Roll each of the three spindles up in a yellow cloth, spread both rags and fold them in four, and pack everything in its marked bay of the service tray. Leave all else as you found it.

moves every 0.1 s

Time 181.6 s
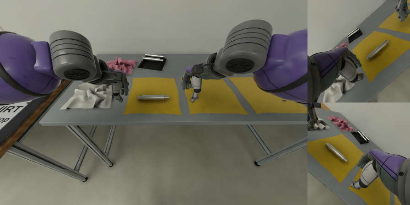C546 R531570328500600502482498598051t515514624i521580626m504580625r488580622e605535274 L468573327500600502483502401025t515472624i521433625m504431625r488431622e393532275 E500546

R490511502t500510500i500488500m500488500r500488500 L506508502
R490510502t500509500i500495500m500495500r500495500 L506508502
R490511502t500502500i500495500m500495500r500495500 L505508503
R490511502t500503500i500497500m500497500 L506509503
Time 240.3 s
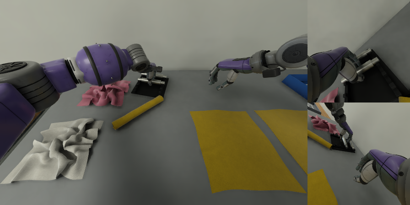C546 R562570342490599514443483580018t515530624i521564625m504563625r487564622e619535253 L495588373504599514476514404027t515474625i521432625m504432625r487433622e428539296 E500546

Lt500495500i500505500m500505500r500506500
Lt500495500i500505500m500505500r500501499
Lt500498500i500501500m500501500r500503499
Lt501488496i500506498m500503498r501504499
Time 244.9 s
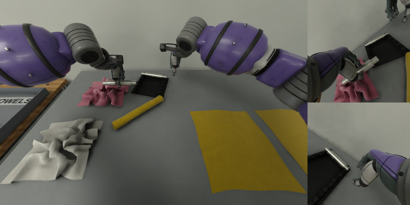C546 R521570373500599513502487599039t515520624i521574625m504574625r487575622e578535293 L460573349500600505493505400019t515470624i521436625m505436626r488436621e396530278 E500546

R477507513501507500500 L487498491498498500500
R477508512500506499500 L487499491498498500500
R477507513500506499500 L488498492499498500500
R477507513501507500500 L487498491499498500500
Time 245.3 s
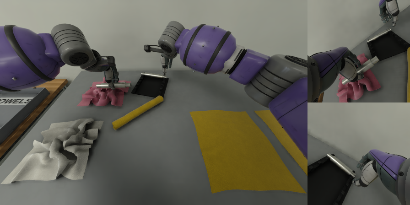C546 R512574378502599513510487599039t515520624i521574625m504574625r487575622e564536298 L455573346500600503496503400019t515470624i521436625m505436626r488436621e392530274 E500546

R477507514501507500500 L487498491498498500500
R477507514501506500500 L487498491498497500500
R478507513501506500500 L488498492
R482506510500505500500 L490498493499498500500m500509496r500501500
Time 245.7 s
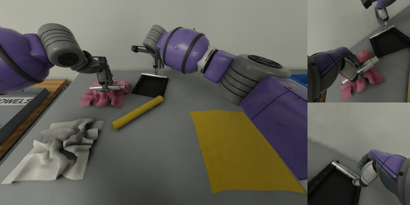C546 R501577385503599513521486597039t515520624i521574625m504574625r487575622e548537300 L449573342500600501500501400019t515470624i521436625m505436626r488436621e389530270 E500546

R486504507500504500500 L493499495
R493501504 L497499498
L499499499
hold
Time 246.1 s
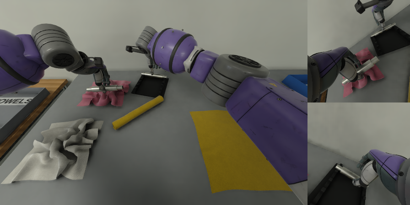C546 R498578387503599513524487596039t515520624i521574625m504574625r487575622e540537300 L447573340500600500501500400019t515470624i521436625m504436626r488436622e388530268 E500546

hold
R501503500
R501507500 L500498500
R501511501e500502500
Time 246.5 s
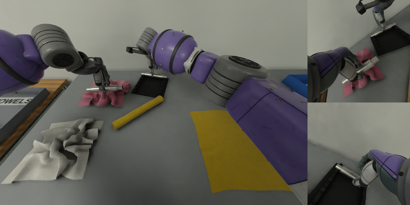C546 R498579387503599513524486596039t515520624i521574625m504574625r487575622e541537300 L447573340500600500501500400019t515470624i521436625m504436626r488436622e388530268 E500546

R500514502
R500515502
R500515501
R501513501
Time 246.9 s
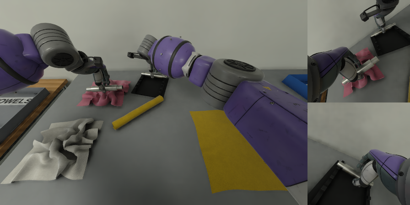C546 R498585388503599513524487596039t515520624i521574625m504574625r487575622e540539299 L447573340500600500501500400019t515470624i521436625m504436626r488436622e388530268 E500546

R500509501
hold
R500501500
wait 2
Rt500504500i500498500m500498500r500497500
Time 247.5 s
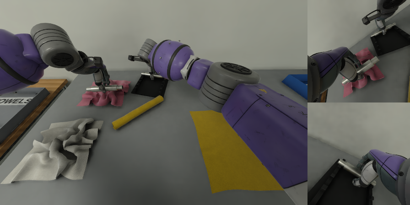C546 R498588388503599513524486596039t515520624i521574625m504574625r487575622e539540299 L447573340500600500501500400019t515470624i521436625m504436626r488436622e388530268 E500546

Rt500506500i500496500m500495500r500495500
Rr500495500
Rt500505500i500496500m500495500r500495500
Rt500504500i500496500m500495500r500495500
